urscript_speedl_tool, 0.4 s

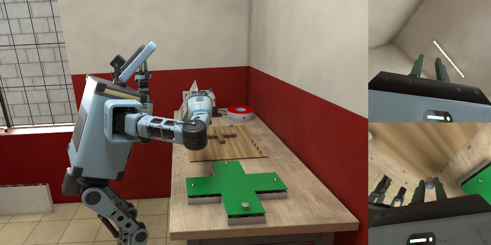R 60 511 1270, 1 100 0, 85 -1 -53, 24. L -280 157 1797, 5 -100 7, -55 -8 -83, 30. Base. Camera 635, -1 32 95, 100 5 0

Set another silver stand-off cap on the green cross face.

speedl(in_tool([-0.159, 0.106, -0.003, 0.00, 0.01, -1.33]), a=5) # right
rq_move(254) # right
speedl(in_tool([0.000, 0.000, 0.000, 0.00, 0.00, 0.00]), a=5) # left
rq_move(185) # left
set_base([0.000, 0.000, 0.000])
